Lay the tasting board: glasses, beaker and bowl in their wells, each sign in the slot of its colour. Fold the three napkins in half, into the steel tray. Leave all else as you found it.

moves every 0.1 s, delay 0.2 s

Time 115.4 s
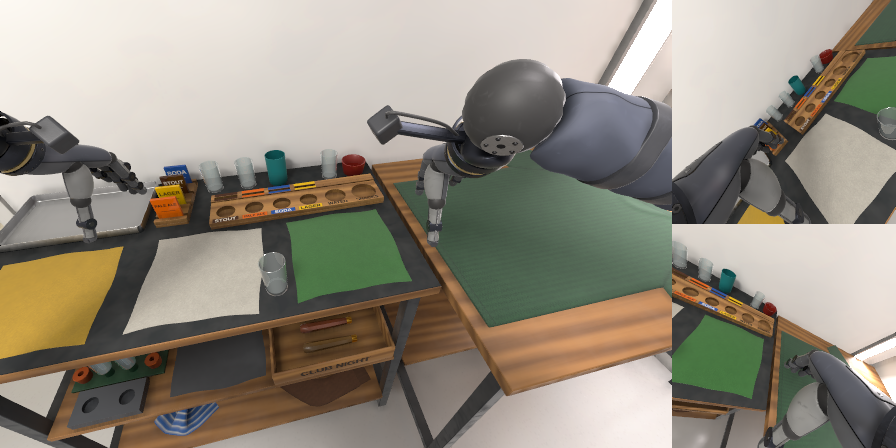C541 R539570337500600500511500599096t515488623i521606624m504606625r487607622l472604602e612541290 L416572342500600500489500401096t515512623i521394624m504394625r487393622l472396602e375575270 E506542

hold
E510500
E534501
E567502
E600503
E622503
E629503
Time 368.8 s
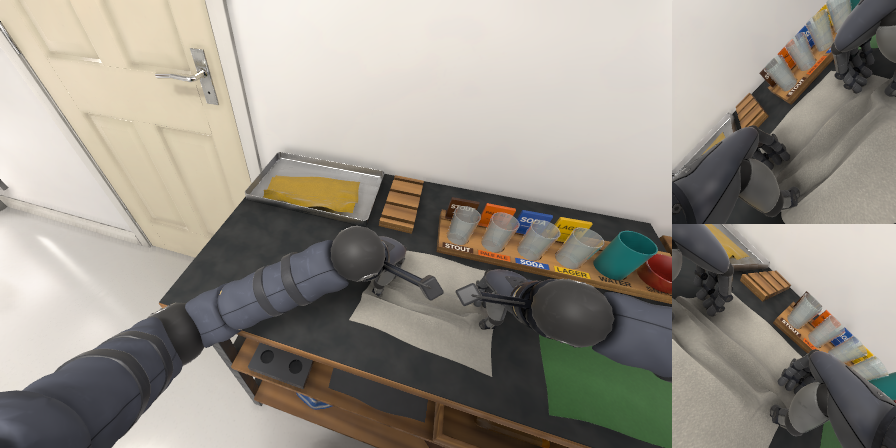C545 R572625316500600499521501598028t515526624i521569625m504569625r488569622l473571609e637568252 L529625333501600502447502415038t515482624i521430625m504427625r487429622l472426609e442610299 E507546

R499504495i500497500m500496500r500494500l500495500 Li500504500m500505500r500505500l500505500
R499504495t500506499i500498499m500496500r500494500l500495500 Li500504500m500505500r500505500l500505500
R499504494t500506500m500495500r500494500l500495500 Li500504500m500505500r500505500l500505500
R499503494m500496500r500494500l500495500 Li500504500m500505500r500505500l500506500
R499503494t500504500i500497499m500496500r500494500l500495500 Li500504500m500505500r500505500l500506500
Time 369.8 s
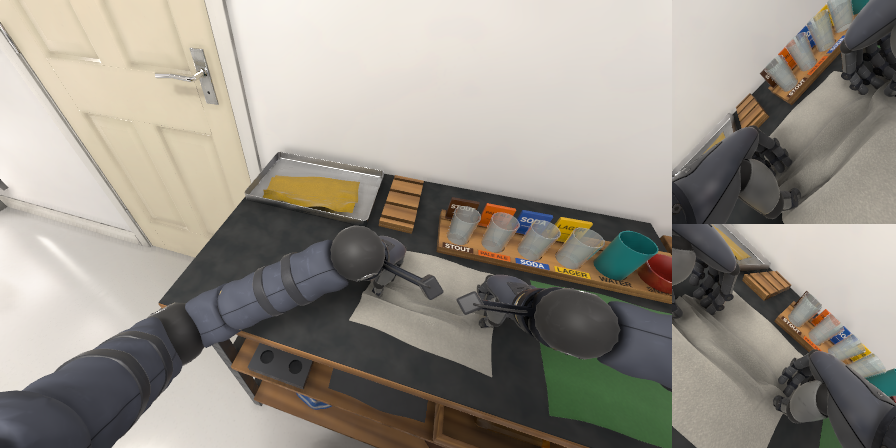C545 R571624313500600499521501598011t515540625i521572626m504559626r487550622l472555609e637568251 L529625333502600502447502415028t515484624i521440625m504442625r487444622l472443609e442610299 E507546

Rt500504500m500499499l501497500 Li500505500m500505500r500505500
Rt500503498i500497499m500496499r500511500l500506500 Li500505500m500506500
R500504498t501516494i500489498m500491498r500509500l501509500 Li500506500m500506500
Rt503527487i500483496m500488496 Li500506499
Rt503529485i500483495m500487495 L499504499t500496500m500501499
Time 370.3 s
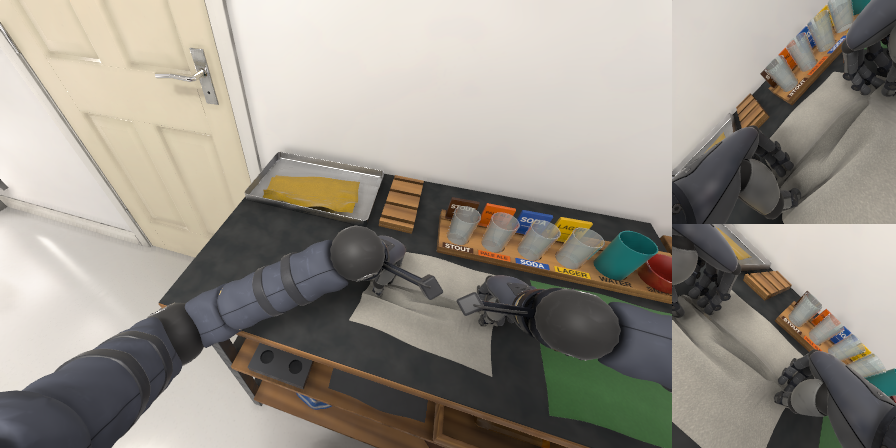C545 R571624313500600499521501598006t515545625i521571625m504560626r487549621l472550609e638568250 L529624333502600502447503415022t515484624i521446626m504448626r487452622l472450610e442610299 E507546

Rl500501500 Lt500482498i499505498m500503498
Ri499487496 Lt502470494i499510495m501506496
Lt503462489i498515493m501509496
Rt501523487 Lt503470490i498513494m501508497
hold
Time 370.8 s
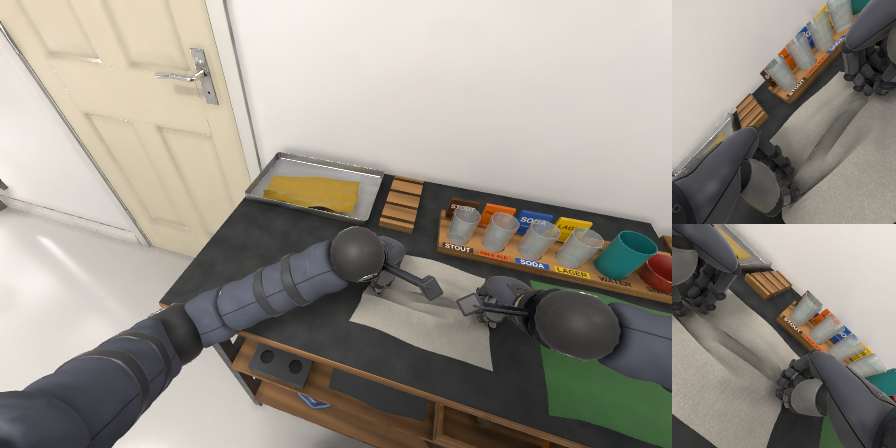C545 R571625312500600499521501598000t517552622i521566625m503556625r487556621l473558609e638568251 L529625333501600502447502415004t515473623i521455623m504454624r487453622l472451610e442610299 E507546

Lt503473489i497515492
Lt503472489
R501502500 L500503500
R501501500 L500501500
R500499500 L500499500
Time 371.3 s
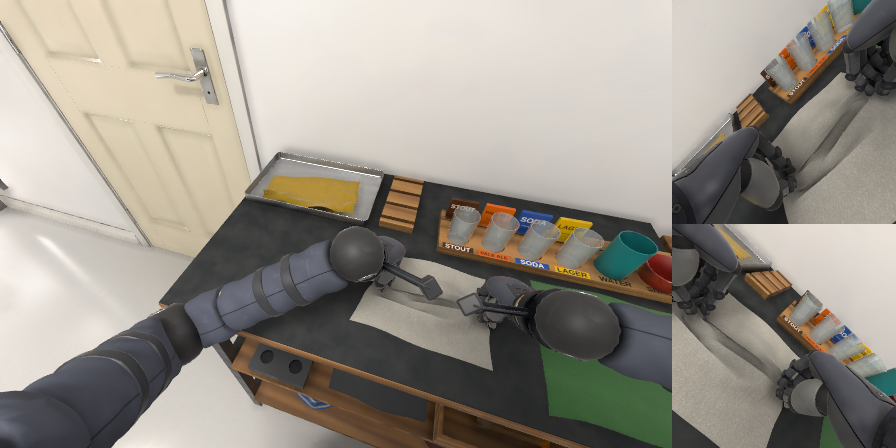C545 R571625312500600499521502598000t517552622i521566625m503556625r487556621l473558609e638568251 L529625333502600502447503415000t516468623i522454624m507454625r487453622l472451610e442610299 E507546

R500497500 L500497500
R500494500 L500494500
R500492500 L500491500
R500491500 L500491500
R500491500 L500491500
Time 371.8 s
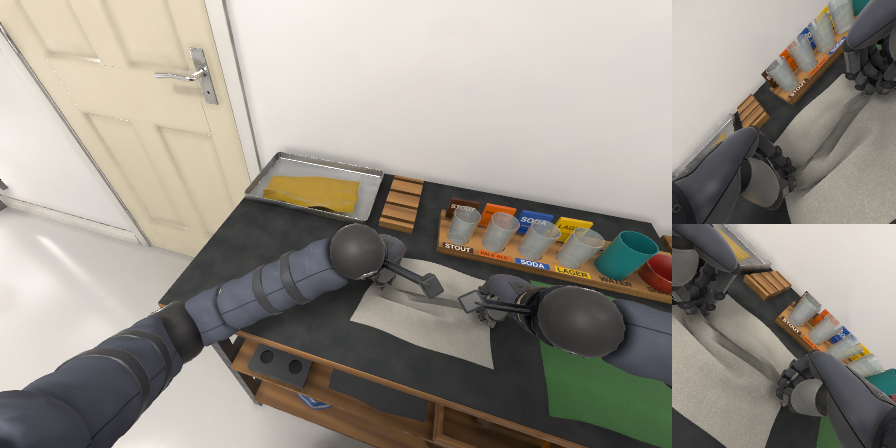C545 R571623312500600498521502598000t517552622i521566625m503554625r487556621l473558609e637567250 L528623333501600502447502415000t516468623i522454624m508454625r487453622l472451610e442609299 E507546

R500491500 L500492500
R500493500 L500493500
R500494500 L500494500
R500496500 L500495500
R500497500 L500497500
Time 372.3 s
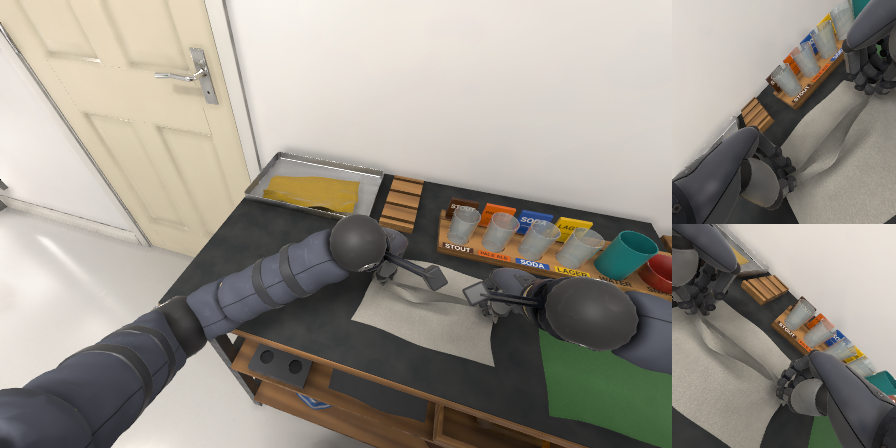C545 R571618312500600498521502598000t517552622i521566625m503554625r487556621l473558609e638566250 L529618333501600502447503415000t516468623i522454624m508454625r487453622l472451610e443608301 E507546

hold
hold
hold
R500496500501500500500 L500495501499500501500e501494506
R500490500502500499500 L499489501498499501500e501487511
R499483501502500499500 L499482502e499482515
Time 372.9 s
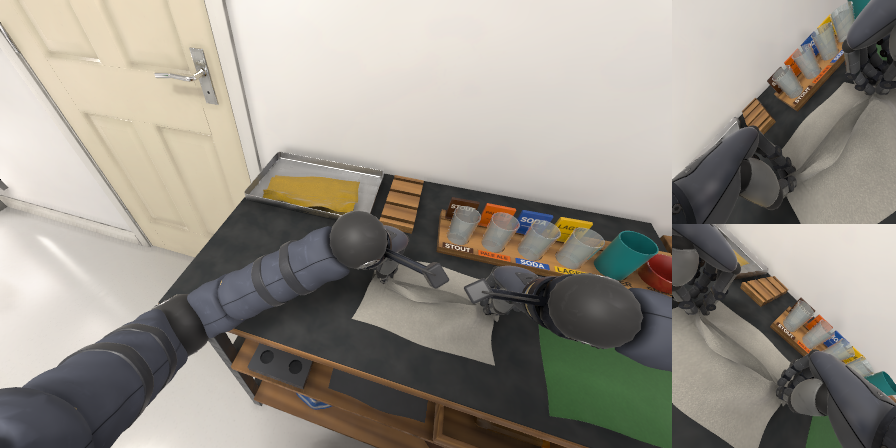C545 R571617312500600498521502598000t517552622i521566625m503554625r487556621l473558609e638565250 L529617333501600502447503415000t516468623i522454624m508454625r487453622l472451610e444607301 E507546

R498478502502499500500 L498478502500500500500e497477518
R498473503 L498473503e497474519
R498469504501500500500 L497469503501500500500e500477515
R494468505 L494468505502500499500
R490471506502500499500 L490470506
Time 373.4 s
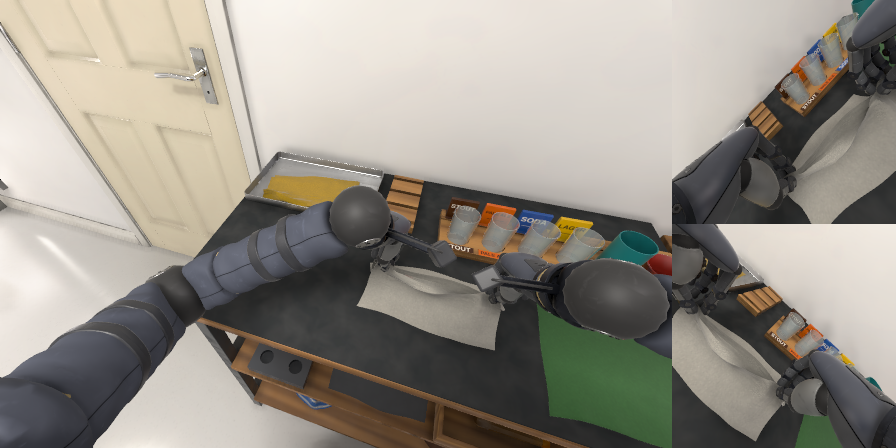C545 R570607313500600501520499598000t517552622i521566625m503554625r487556621l473558609e638562251 L528607334501600501447501415000t516468623i522454624m508454625r487453622l472451610e443597310 E507546

R483477510502499499500 L483476509501499499500
R477483513502499500500 L477482512502499499500
R473490515502499500500 L472490513502499499500
R471495515502499499500e479500537 L470495513502499499500
R470497515502498499500e477499535 L469497513502499499500
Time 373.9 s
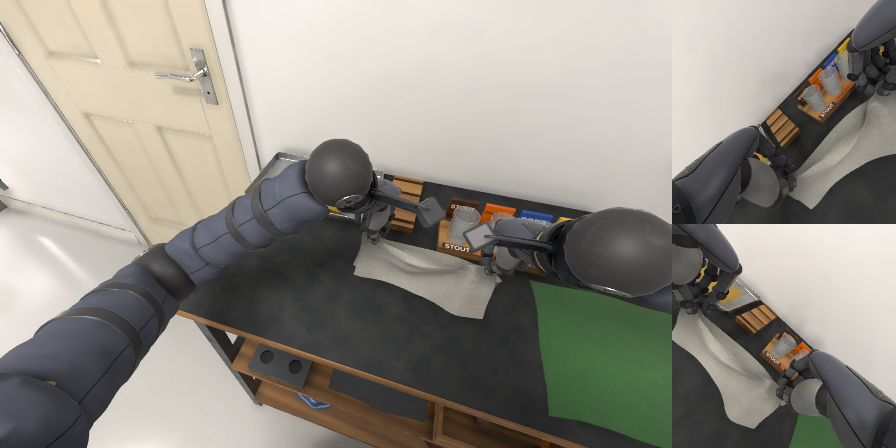C545 R563593317501600504519495598000t517552622i521566625m503554625r487556621l473558609e634559263 L521593338502600504448505415000t516468623i522454624m508454625r487453622l472451610e439590313 E507546

R471497515503499500500e478501531 L470497513502499499500
R471498514503499500500e476502529 L470498513502498499500
R471498514502499500500e474501528 L470497513502498499500
R471497515502498500500 L470497513
R471498515503498500500 L470498513501499499500
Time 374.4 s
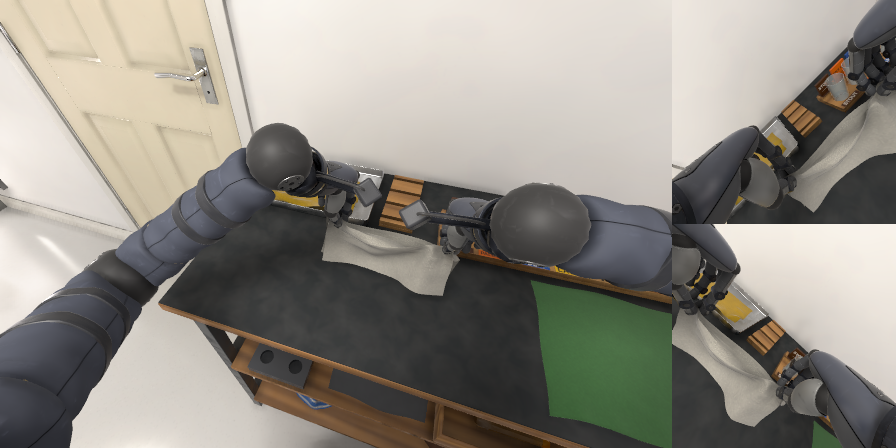C545 R548591326502600509517491598000t517553622i521566625m503554625r487556621l473558609e621559282 L505591346504600508450509414000t516468623i522454624m508454625r487453622l472451610e425590310 E507546

R471498515 L470497513502499499500
R471498515502499500500 L470498513502499499500
R472498516503499499500 L471498514502499499500
R472499516e474497517 L471498516502499499500
R472499517502500500500e472495516 L472499517502499499500
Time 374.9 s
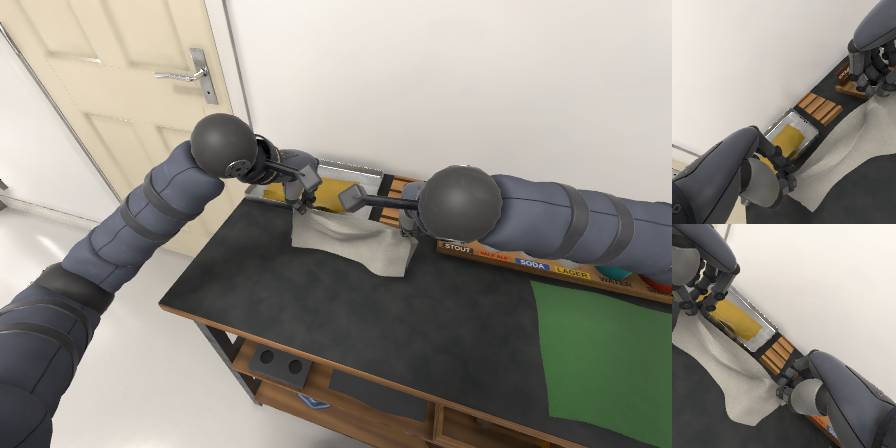C545 R532590334502599512515488598000t517553622i521566625m503554625r487556621l473558609e607560294 L488590353506599511452513413000t516468623i522454624m508454625r487453622l472451610e411589304 E507546

R472499517502500500500 L472500517502500499500
R473500518502500500500 L472500517502500499500
R473500518503500500500 L473500518502500499500
R473500517 L473500518502500499500
R473500517502499500500 L473500517502500499500
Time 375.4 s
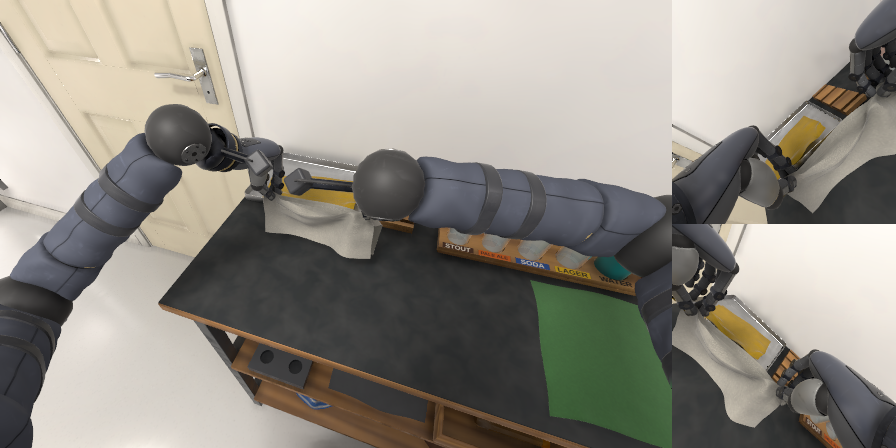C545 R517590344503599516514484598000t517553622i521567625m503554625r487556621l473558609e592559303 L473589362508599515453517413000t516468623i522454624m508454625r487453622l472451610e400588297 E507546

R476500516502500500500 L475499516
R479500514502500500500e481497505 L479499514
R485500510502500500500e484495504 L485500510501500500500
R490500507 L489500507502499500500
R495500503
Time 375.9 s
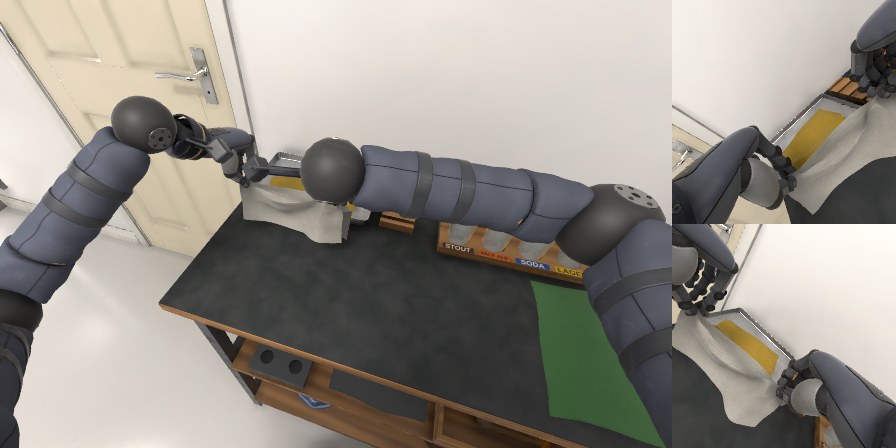C545 R503590353503598519514481597000t517553622i521567625m503554625r487556621l473558609e578558307 L460589372509598517454519414000t516468623i522454624m508454625r487453622l472451610e395586293 E507546

L499499501
hold
hold
R500500500
hold
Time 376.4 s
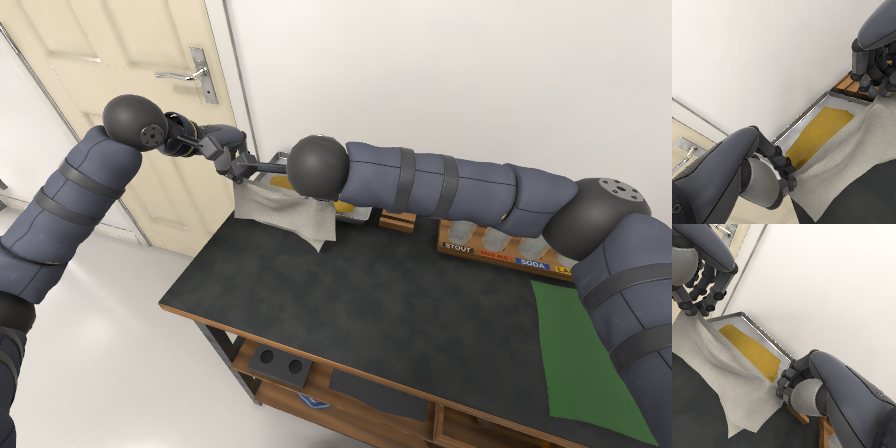C545 R500590355503598520514479597000t517553622i521567625m503554625r487556621l473558609e575557308 L457589374509598519454521413000t516468623i522454624m508454625r487453622l472451610e394585293 E507546

hold
hold
hold
hold
hold
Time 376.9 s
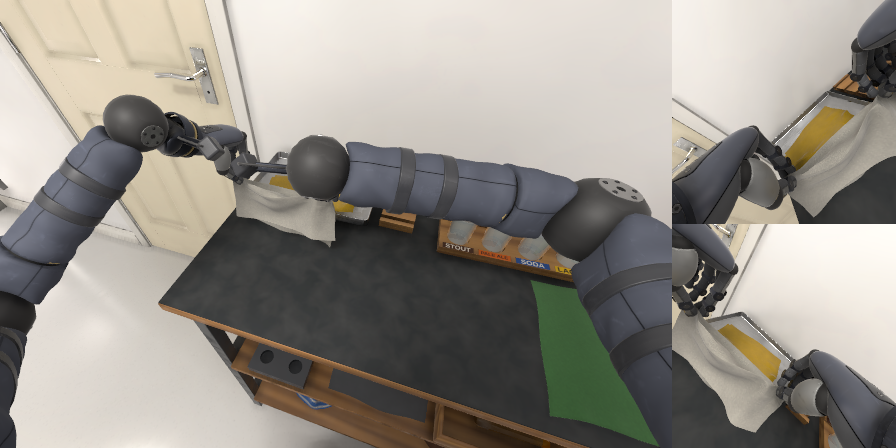C545 R500590355503598520514479597000t517553622i521567625m503554625r487556621l473558609e575557308 L457589374509598519454521413000t516468623i522454624m508454625r487453622l472451610e394585293 E507546

hold
hold
hold
hold
hold
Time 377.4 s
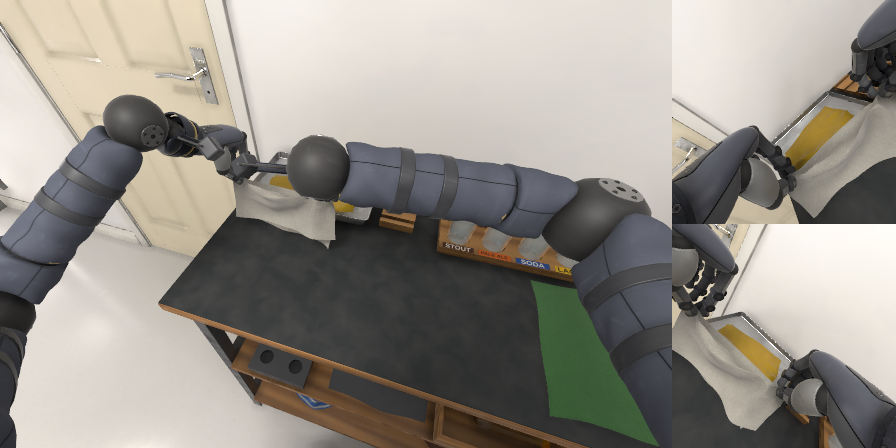C545 R500590355503598520514479597000t517553622i521567625m503554625r487556621l473558609e575557308 L457589374509598519454521413000t516468623i522454624m508454625r487453622l472451610e394586293 E507546

hold
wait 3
R501500504 L501500504500501499500
R503500508501500500500 L502500508
R505501513 L504500513501500499500
R506501517502500500500 L506501517
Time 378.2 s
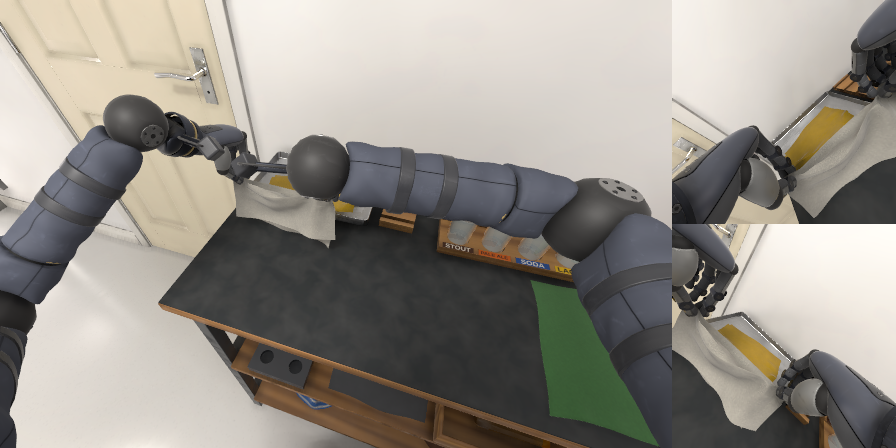C545 R501590356503598520514479597000t517553622i521567625m503554625r487556621l473558609e575557308 L457589374510598519454521414000t516468623i522454624m508454625r487453622l472451610e394586293 E507546

R506501519 L506501519501500500500
R506501519501500500500 L506501518502500500500
R505501515501500500500 L504500515
R503501510 L503500510501500499500
R501502503501500500500 L501502503
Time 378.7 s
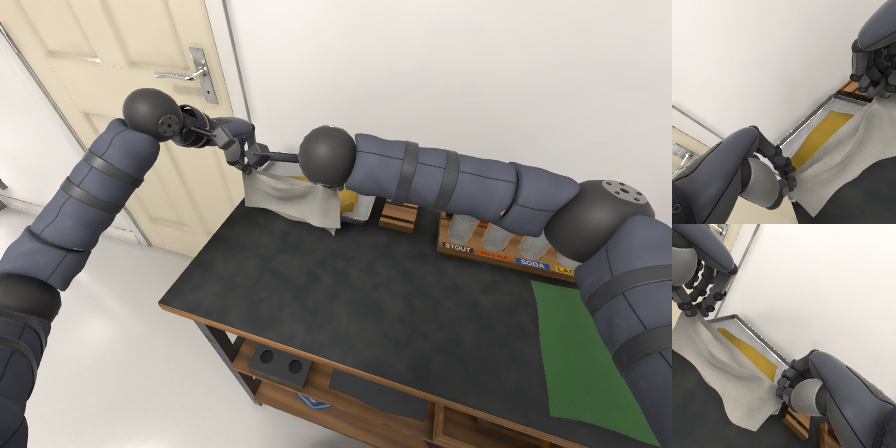C545 R503590365503597522514477596000t517553622i521567625m503554625r487556621l473558609e576558308 L460589383511597520454523414000t516468623i522454624m508454625r487453622l472451610e399586298 E507546

R499505497 L499505497
R498508493 L498508493
R498511491 L498511491
R497513489e501505499 L497514489
R496514487499500500500e498503500 L496515488499500501500
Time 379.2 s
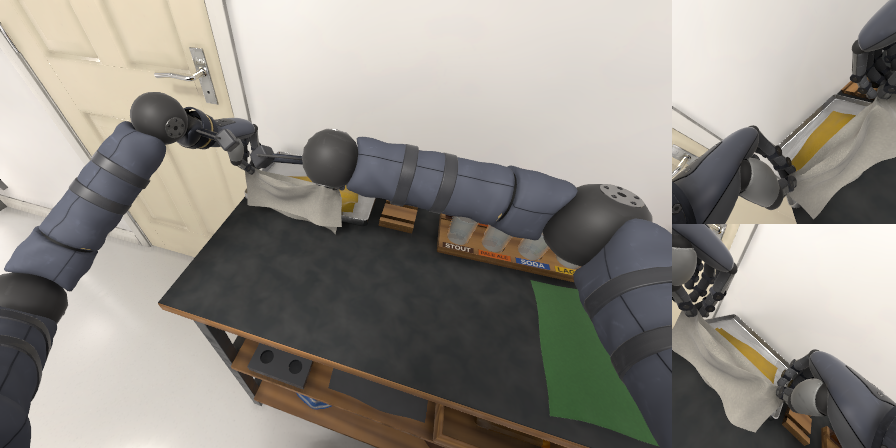C545 R504593366503597524514476596000t517553622i521567625m503554625r487556621l473558609e577559307 L460591384511597521454524414000t516468623i522454624m508454625r487453622l472451610e400587297 E507546

R496514486497500500500 L495514486498500501500
R495514485497500500500 L496514485497500501500
R495513485497500501500 L496513485497500502500
R496513485497500501500 L496513485497500502500
R496513485496500500500 L495513485497500502500
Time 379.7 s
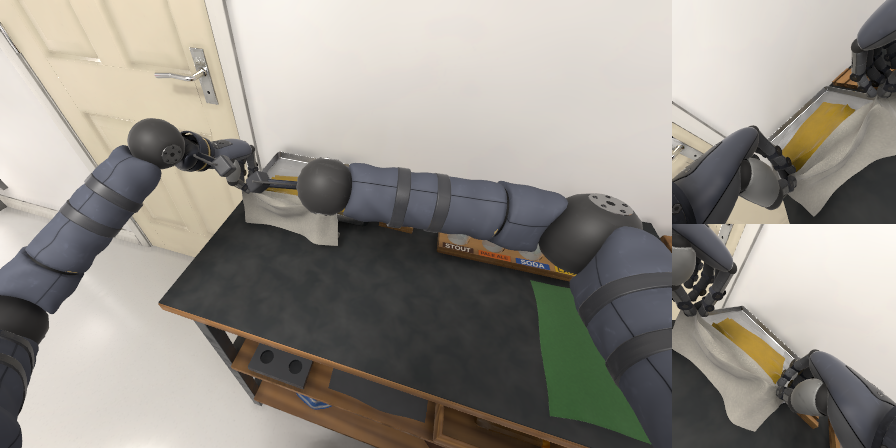C545 R502600359503598521514479597000t517553622i521567625m503554625r487556621l473558609e576563307 L458599377510598519454521414000t516468623i522454624m508454625r487453622l472451610e395590291 E507546

R495513485496500500500 L496514485497500501500
R495513485497500500500 L496514486497500501500
R496513485497500500500 L496513486497500502500
R496513485497500501500 L496513485497500502500e491497490
R496513485497500501500 L496514485497500501500
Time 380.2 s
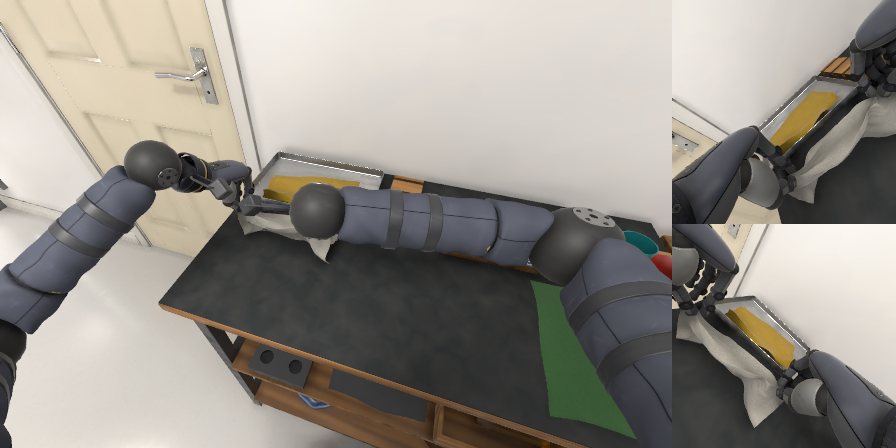C545 R499607351502599515514485598000t517553622i521567625m503554625r487556621l473558609e575567307 L455607369507599514453515413000t516468623i522454624m508454625r487453622l472451610e391591285 E507546

R495513486497500500500 L496514485497500501500
R495513486497500500500 L495513485497500502500
R496513485497500500500 L495513485497500502500
R496513485497500501500e497505499 L496513485497500501500
R495513485496500501500 L496513486497500501500
